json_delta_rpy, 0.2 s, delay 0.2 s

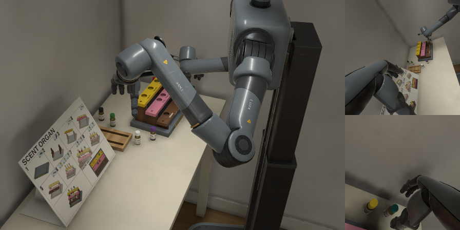R 243 -509 103, 0 0 -100, -48 -88 0, 66, tips 17 6 124, 27 88 125, 6 88 125, -13 40 67. L 432 303 521, 1 0 -100, -36 93 -1, 96, tips 17 13 122, 29 -106 123, 6 -107 125, -18 -107 121. Base. Camera 255 1427 1308, 3 -80 -59, -100 -7 4

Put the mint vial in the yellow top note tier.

{"right": {"position": {"x": -0.1, "y": -0.4, "z": -8.7}}}
